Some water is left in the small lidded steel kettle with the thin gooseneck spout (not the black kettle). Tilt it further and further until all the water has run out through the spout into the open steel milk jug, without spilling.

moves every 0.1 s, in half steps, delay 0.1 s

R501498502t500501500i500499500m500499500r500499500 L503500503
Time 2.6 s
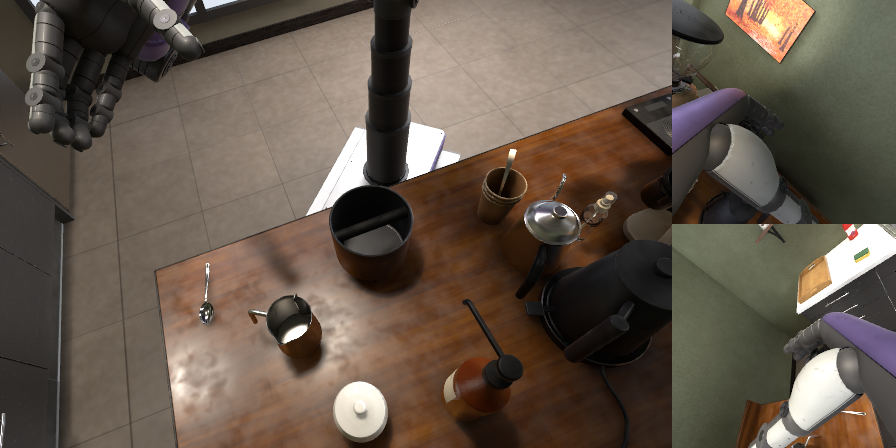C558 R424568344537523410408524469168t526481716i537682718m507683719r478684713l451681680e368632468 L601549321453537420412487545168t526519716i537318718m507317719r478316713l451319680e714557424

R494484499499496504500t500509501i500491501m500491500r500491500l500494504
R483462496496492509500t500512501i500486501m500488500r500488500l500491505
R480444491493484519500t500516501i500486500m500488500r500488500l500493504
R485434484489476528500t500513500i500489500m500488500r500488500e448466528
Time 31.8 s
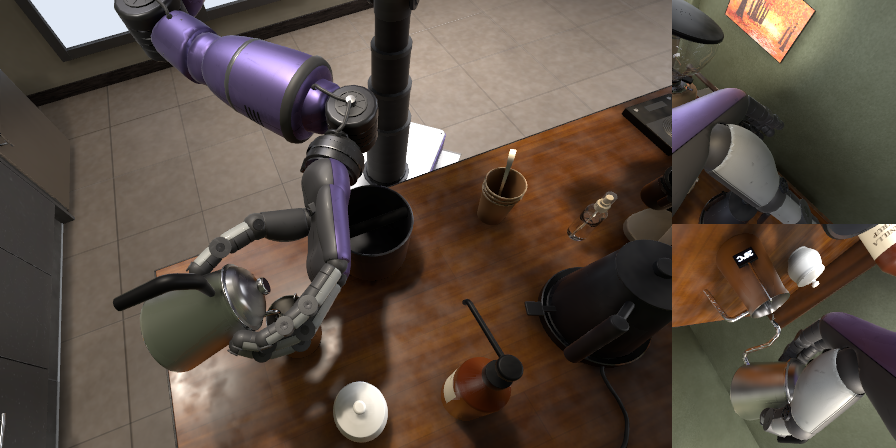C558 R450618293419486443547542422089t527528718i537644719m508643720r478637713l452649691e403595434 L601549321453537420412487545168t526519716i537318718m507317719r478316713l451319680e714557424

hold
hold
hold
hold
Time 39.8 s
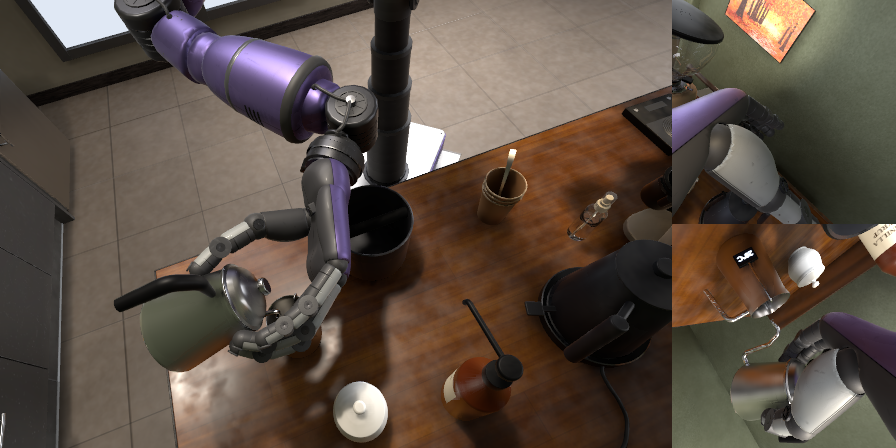C558 R450618293419486443547542422089t526528717i537644719m508643719r478637713l452648691e403595434 L601549321453537420412487545168t526519716i537318718m507317719r478316713l451319680e714557424

hold
hold
hold
hold
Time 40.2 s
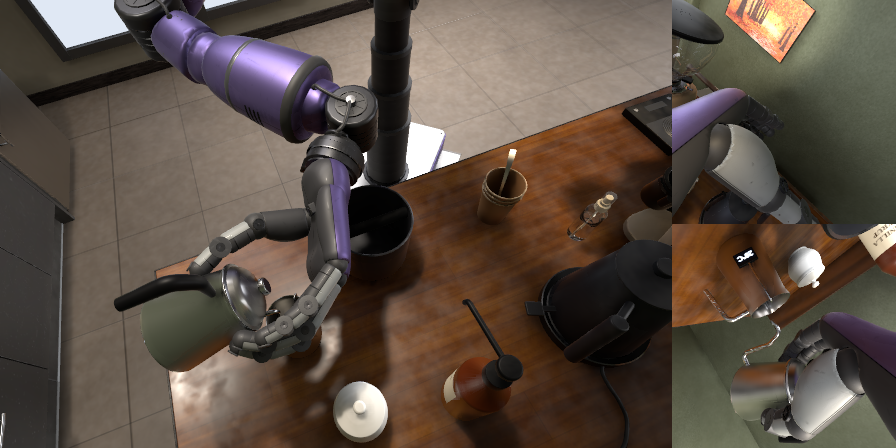C558 R450618293419486443547542422089t526528717i537644719m508643719r478637713l452646691e403595434 L601549321453537420412487545168t526519716i537318718m507317719r478316713l451319680e714557424

hold
hold
hold
hold
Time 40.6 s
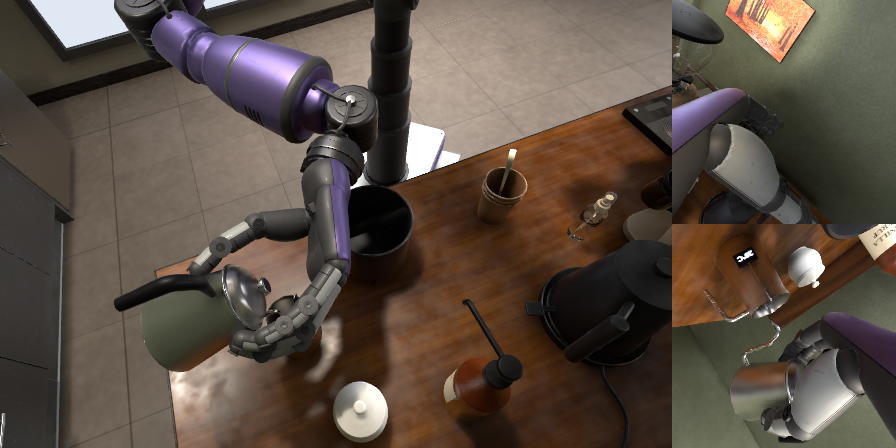C558 R450618293419486443547542422089t526528717i537644719m508643719r478637713l452646691e403595434 L601549321453537420412487545168t526519716i537318718m507317719r478316713l451319680e714557424

hold
Rt501527496l500499500
hold
hold
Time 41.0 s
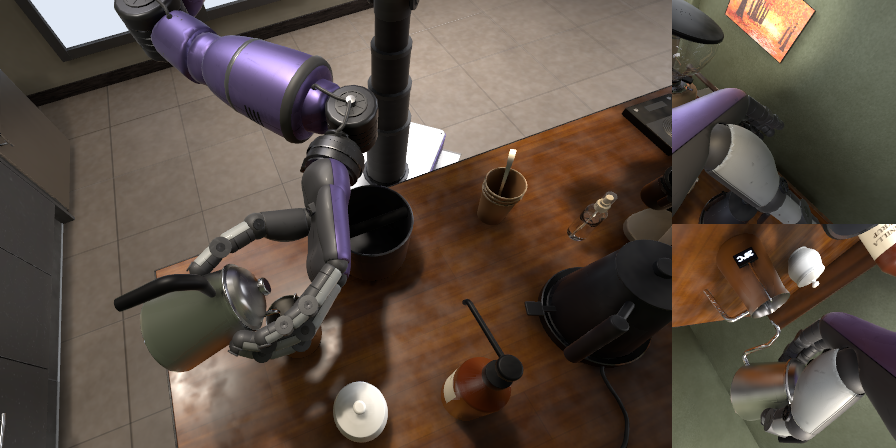C558 R450618293419486443547542422089t526528717i537644719m508643719r478637713l452646691e403595434 L601549321453537420412487545168t526519716i537318718m507317719r478316713l451319680e714557424

hold
hold
hold
hold
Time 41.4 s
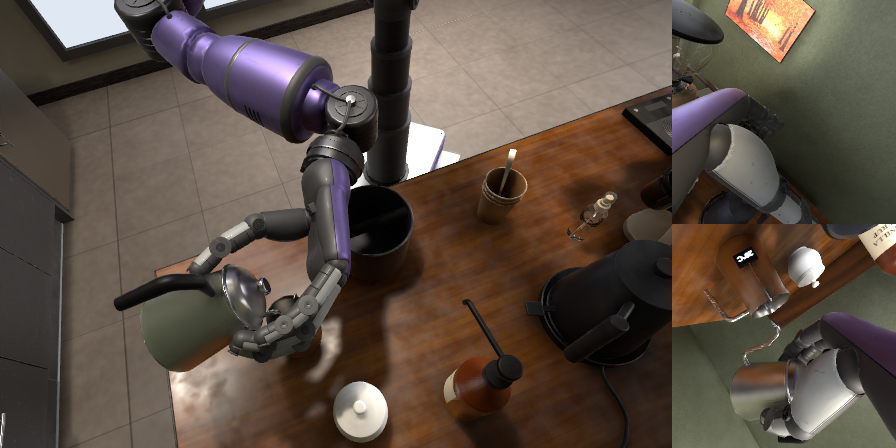C558 R450618293419486443547542422089t527528717i537644719m508643719r478637713l452645691e403595434 L601549321453537420412487545168t526519716i537318718m507317719r478316713l451319680e714557424

hold
hold
hold
hold
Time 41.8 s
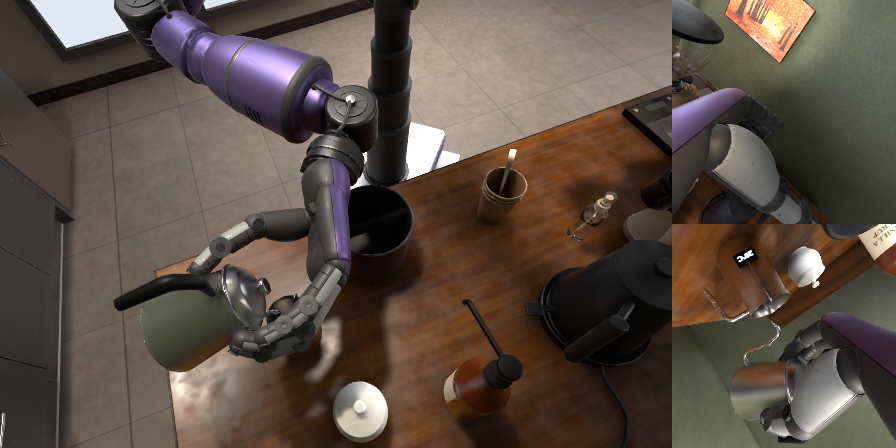C558 R450618293419486443547542422089t527528717i537644719m508643719r478637713l452645691e403595434 L601549321453537420412487545168t526519716i537318718m507317719r478316713l451319680e714557424

hold
hold
hold
hold
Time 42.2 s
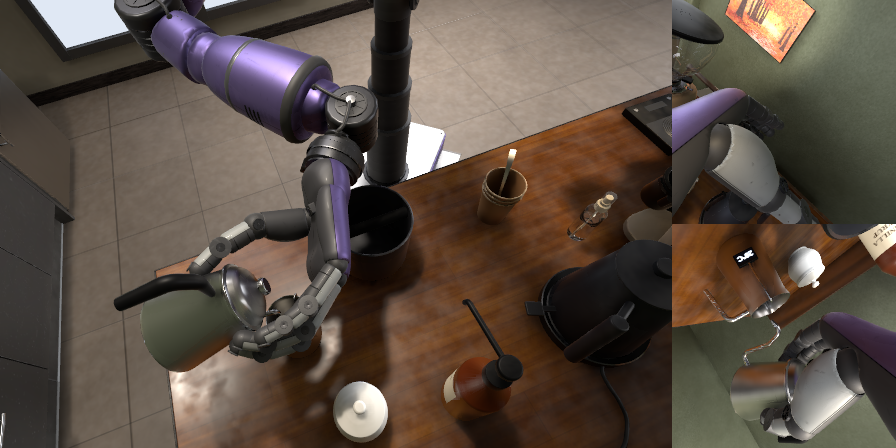C558 R450618293419486443547542422089t527528717i537644719m508643719r478637713l452645691e403595434 L601549321453537420412487545168t526519716i537318718m507317719r478316713l451319680e714557424

hold
hold
hold
R494496500501500494500
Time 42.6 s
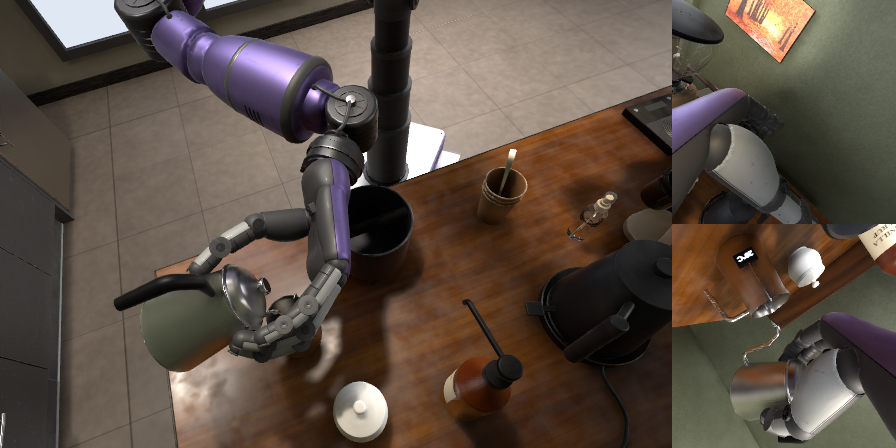C558 R450618293419486443547542422089t527528717i537644719m508643719r478637713l452645691e403595434 L601549321453537420412487545168t526519716i537318718m507317719r478316713l451319680e714557424

R484500498506500483500
R473504493509500471500
R465508491513500464500
R464514489515500458500
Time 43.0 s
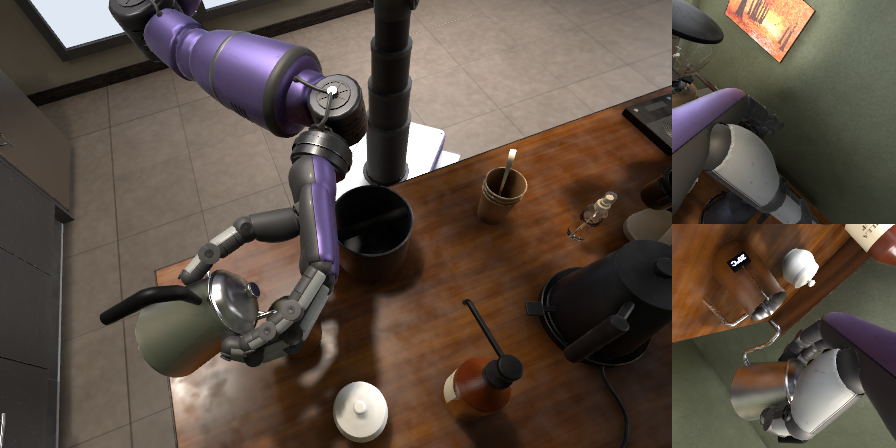C558 R445620292418503443553538425089t527528717i537644719m508643719r478637713l452645691e400595435 L601549321453537420412486545168t526519716i537318718m507317719r478316713l451319680e714557424

R464516489516498454500
R464518489516498454500e469512515
R462514488514500454500e471510515
R464504489514500454500
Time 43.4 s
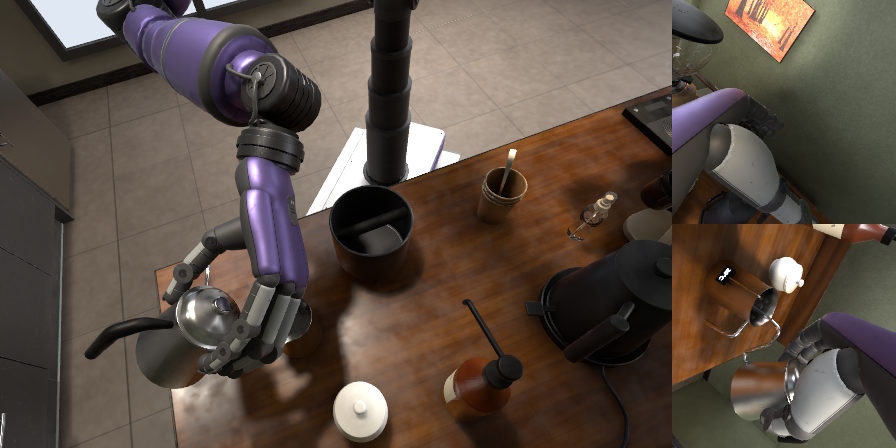C558 R438627289425538446565529430089t527528717i537644719m508643719r478637713l452645691e392596439 L601549321453537420412486546168t526519716i537318718m507317719r478316713l451319680e714558424

R466494489514500452500
R471476491514500452500
R480460497514500454500
R497432505512502462500
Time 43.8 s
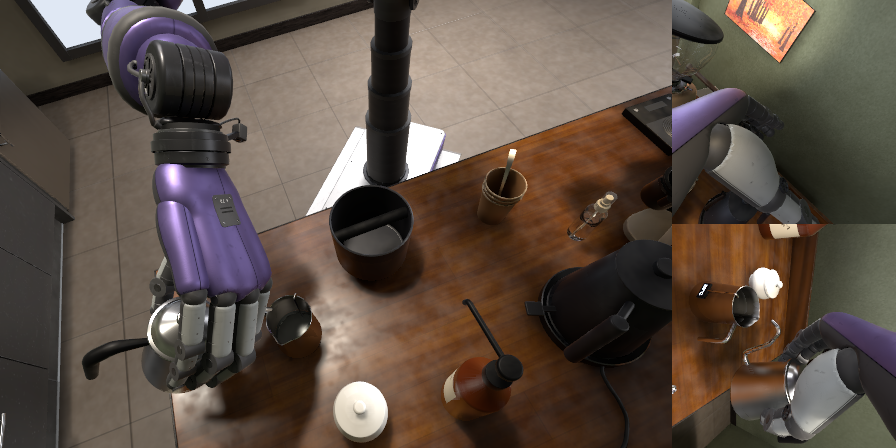C558 R432628286445569453573513433089t527528717i537644719m508643719r478637713l452645691e386595441 L601549321453537420412487545168t526519716i537318718m507317719r478316713l451319680e714557424

R516412517507502471500
R542398531505498479500
R562402542504492484500
R580418549505490487500e524468486
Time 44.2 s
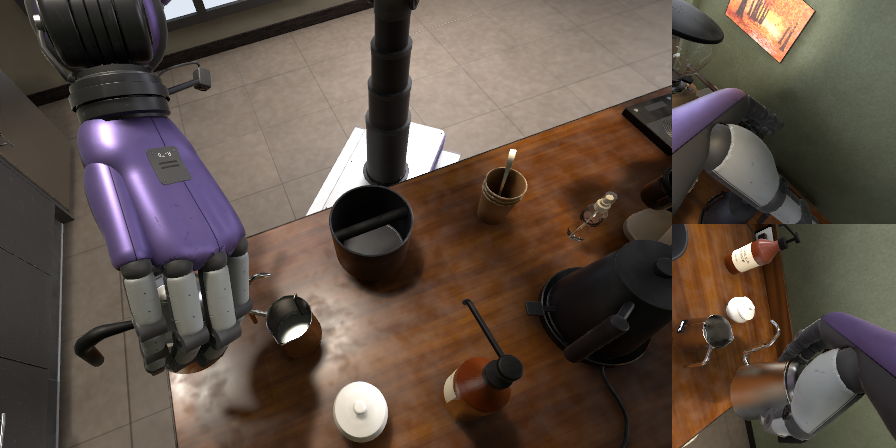C558 R438611291463583458577501436089t527528717i537644719m508643719r478637713l452645691e385589441 L601549321453537420412487545168t526519716i537318718m507317719r478316713l451319680e714557424

R596442553508488485500e531480483
R607466552510486486500e540494481
R611482551509484488500e544504480
R617496550507484489500e547510479
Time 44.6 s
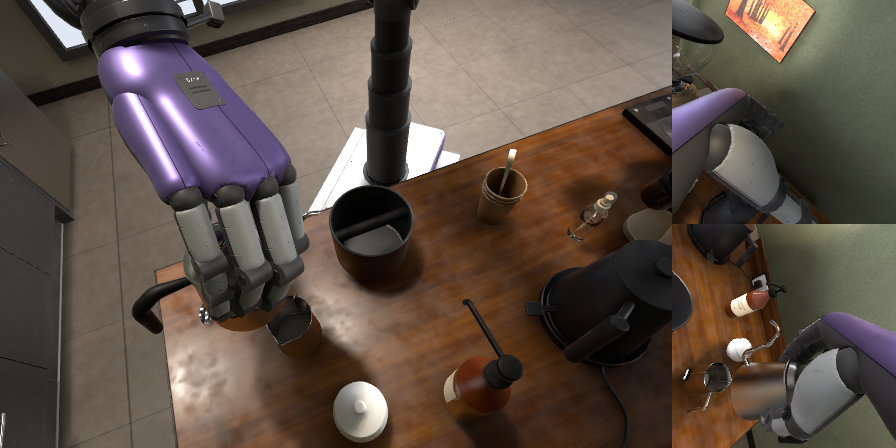C558 R459600301478589459583495444089t527528717i537644719m507643719r478637713l452645691e388585439 L601549321453537420412487545168t526519716i537318718m507317719r478316713l451319680e714557424

R618504548506484493500
R618510548503484497500
R618516548502484499500
R618518546502484500500e547510485
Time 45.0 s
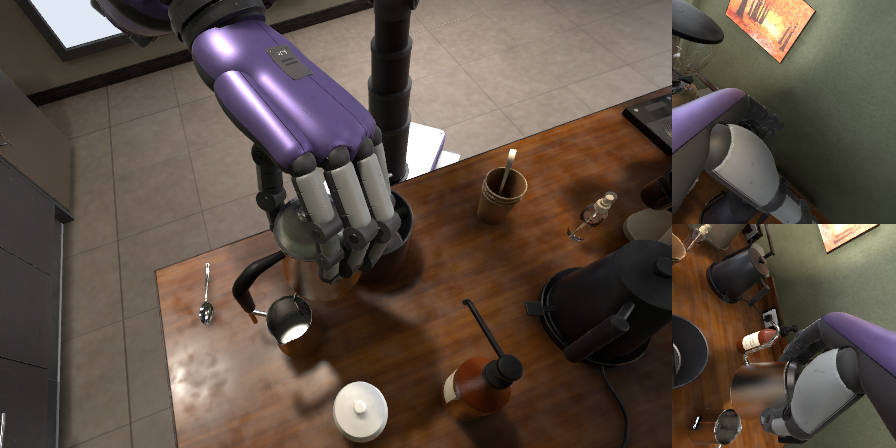C558 R485602311487591460589493455089t527528717i537644719m507643719r478637713l452645691e395588436 L601549321453537420412487545168t526519716i537318718m507317719r478316713l451319680e714557424

R617518544500484500500e528472486
R617520544500482500500e519454490
R615522543500482498500e518444492
R615524542499480496500e518432494
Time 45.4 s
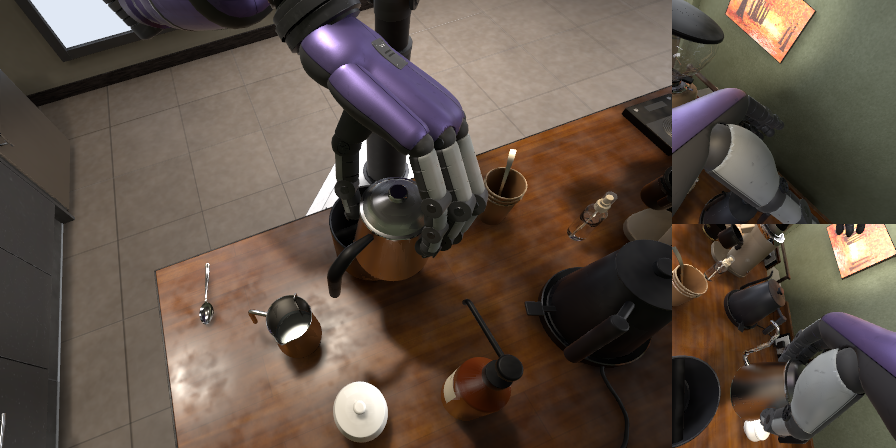C558 R511608320490591459594495466089t527528717i537643719m507643719r478637713l452645691e401582433 L601549321453537420412487545168t526519716i537318718m507317719r478316713l451319680e714557424

R613524541499480496500e527424492
R611526541501480496500e539430491
R608530538501482496500e552458490 Le494466499
R611526532498482493500t501528496m500490499e557502486
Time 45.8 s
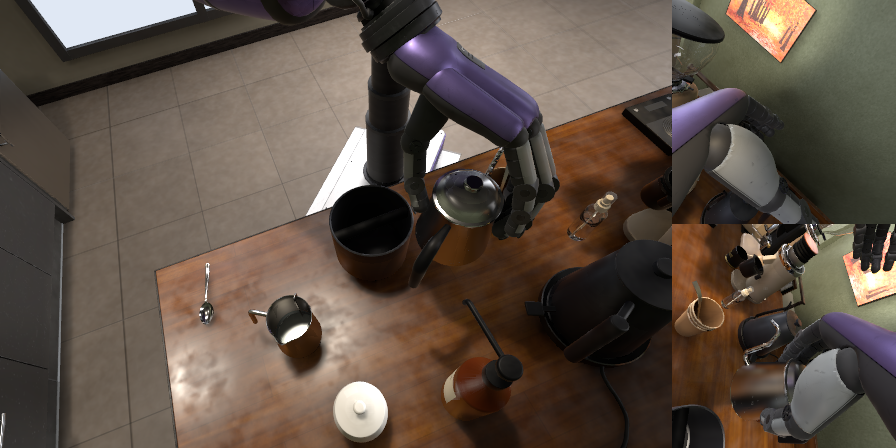C558 R536615328495591459598496479089t527528718i537643719m507643719r478637713l452645691e408563432 L601549321453537419412487545168t526519716i537318718m507317719r478316713l451319680e714557424

R609542536499480496500e565546479
R604544530497480495500e566556482
R592552527499484498500e564566485
R580550524497490495500e552562488
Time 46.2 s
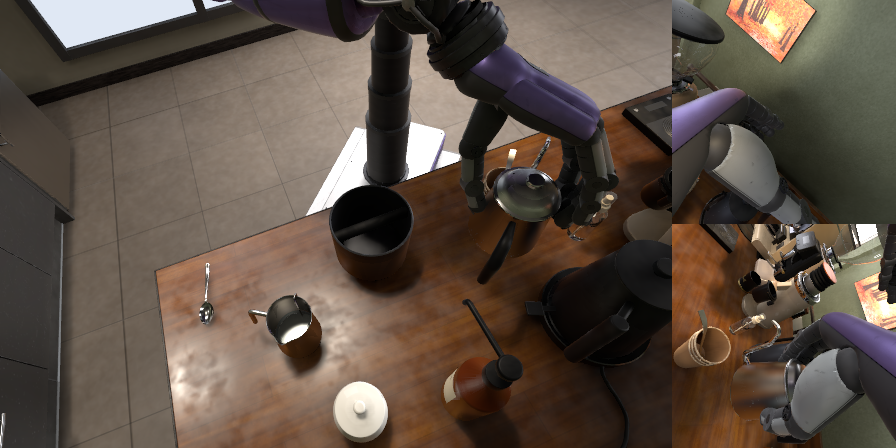C558 R559625334502592460600495493089t527528718i537644719m507643720r478637713l452645691e423563429 L601549321453537420412487545168t526519716i537318718m507317719r478316713l451319680e714556424

R563558522497494497500e539558493
R544556513e528552495
R528560511e515554498
R516558508e511554497
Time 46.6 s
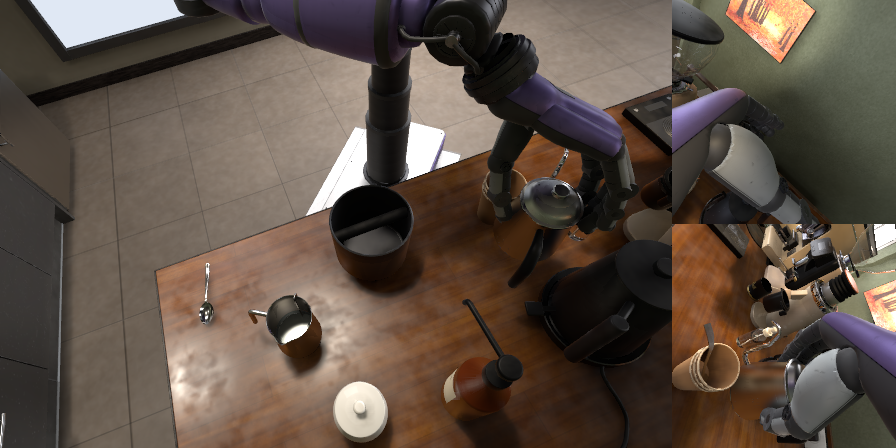C558 R572638338503591459600495496089t527528718i537644719m507643720r478637713l452645691e434571427 L601549321453537420412487545168t526519716i537318718m507317719r478316713l451319680e714556424

R509554506e504552499
R505546505e502552500
R500540506e500560502
R499534504e497554503
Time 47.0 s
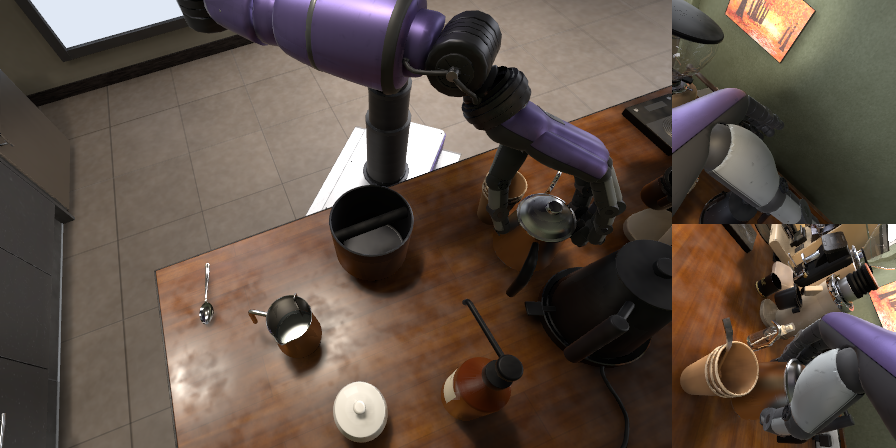C558 R574650338504591459600494497089t527528718i537644719m507643720r478637713l452645691e435578427 L601549321453537420412487545168t526519716i537318718m507317719r478316713l451319680e714557424

R499530504e501542502
R501522504e506534501
R501514504e506530501
R500506506e504522501
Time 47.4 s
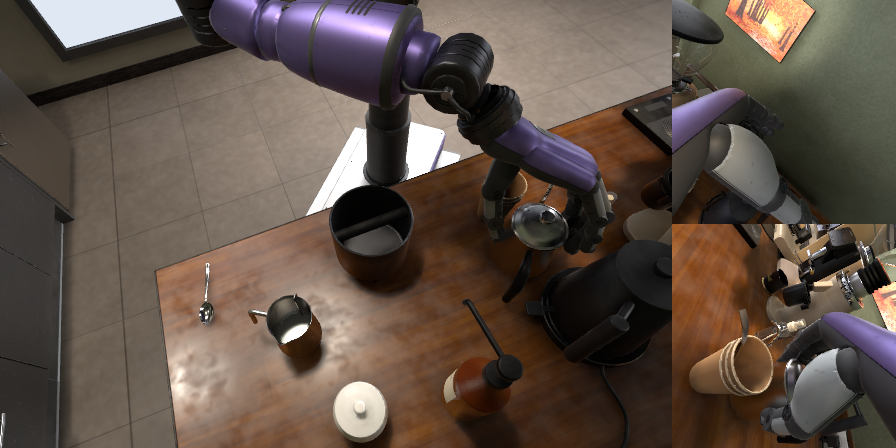C558 R574656338505591459600493497089t527528718i537644719m507643720r478637713l452645691e435584427 L601549321453537420412486545168t526519716i537318718m507317719r478316713l451319680e714557424

R499502504500500500500e504514501
Re504514501
hold
R500500502
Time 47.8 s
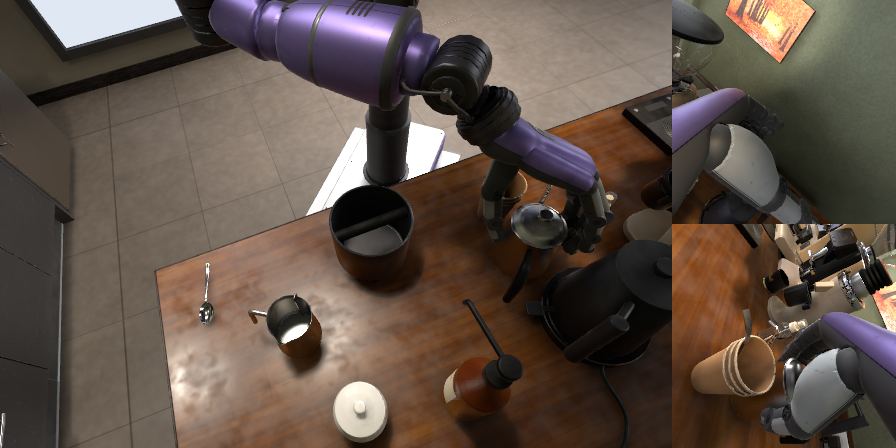C558 R574657338505591458600493497089t527528718i537644719m507643720r478637713l452645691e435584427 L601549321453537420412486545168t526519716i537318718m507317719r478316713l451319680e714557424

R500502502t500514498i500491499m500495499
Rt501500500i501500500m500499500
Rt500498500i500502500m500501500r500502500l500502500
Rt501497500i500503500m500503500r500503500l500503500
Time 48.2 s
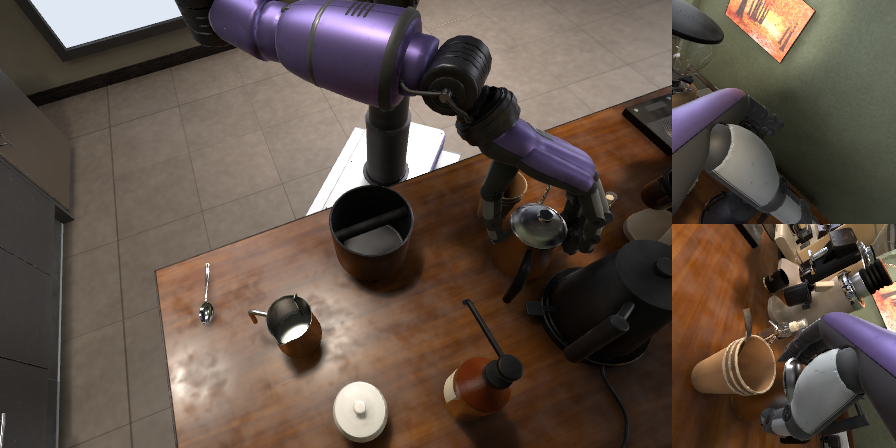C558 R574657338505591458600493497091t527527718i538645719m507644720r478637713l452646691e434584427 L601549321453537420412487545168t526519716i537318718m507317719r478316713l451319680e714557424

Rt500497500i499504500m500504500r500505500l500505500
Rt500489500i500508500m500508500r500511500l500508500
Rt500487500i500508500m500508500r500512500l500508500
Rt500490500i500504500m500503500l500503500
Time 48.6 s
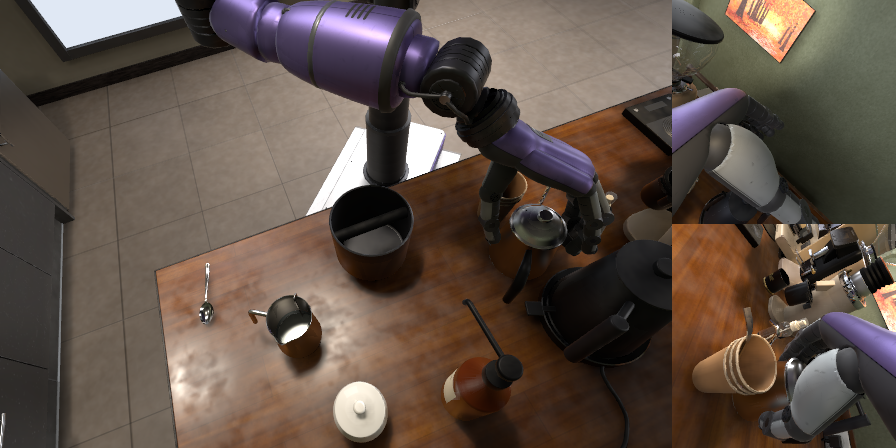C558 R574657338505591459600493497105t527519718i537651719m507650720r478646713l451654691e435585427 L601549321453537420412487545168t526519716i537318718m507317719r478316713l451319680e714557424

Rt500496500i500498500
Rl500501499
R501490502m500499499
R501476504l499505498
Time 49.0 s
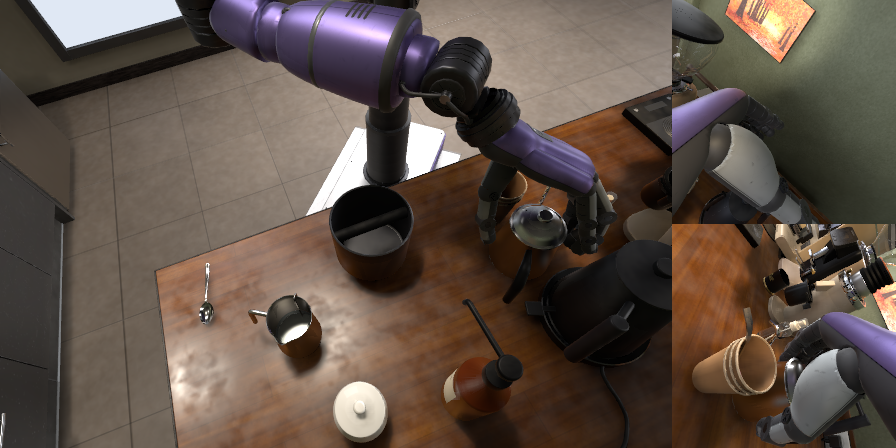C558 R574657338505591459600493497113t527512718i537651719m507651720r478652713l452652692e435585427 L601549321453537420412487545168t526519716i537318718m507317719r478316713l451319680e714557424

R501458504
R499442506
R498424508e502472499
R498408510e502462499
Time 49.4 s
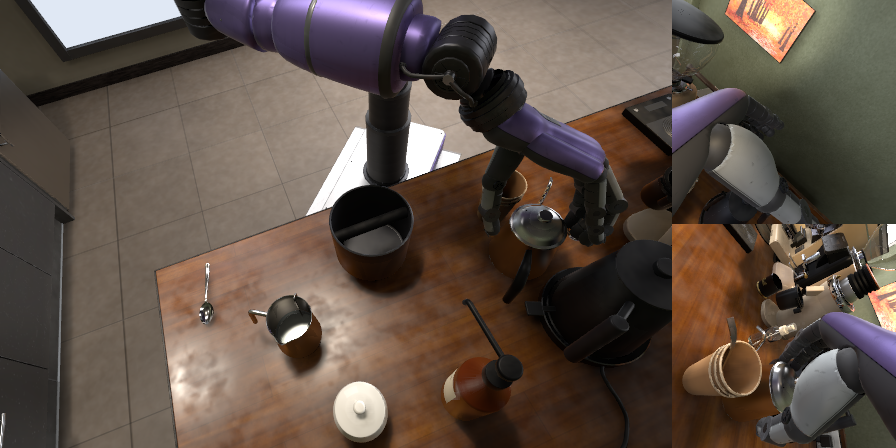C558 R574647339505591459600493497113t527512718i537651719m507651719r478652713l453651692e434581427 L601549321453537420412487545168t526519716i537318718m507317719r478316713l451319680e714557424

R496402516e496460501
R492402523e494462500
R485410527e483452504
R481422532e471438509
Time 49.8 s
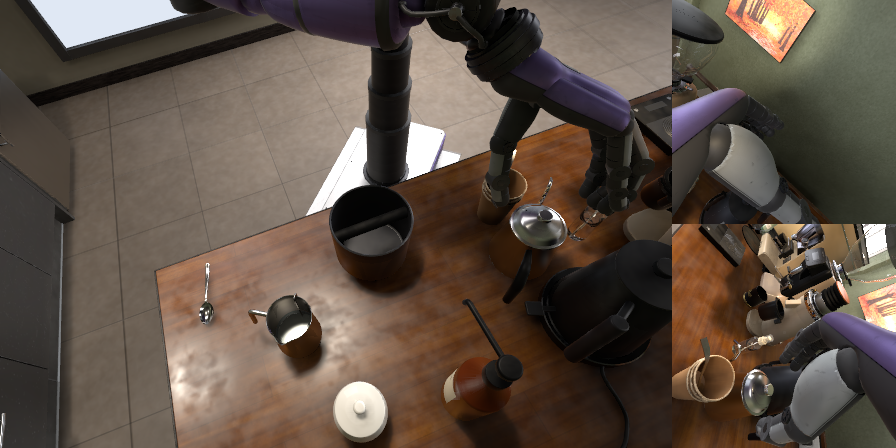C558 R572627342506591458600493497113t527512718i537651719m507651719r478652713l453651692e432569427 L601549321453537420412487545168t526519716i537318718m507317719r478316713l451319680e714557424

R479446534502500500500e473454508
R484462531
R488482522
R495492511
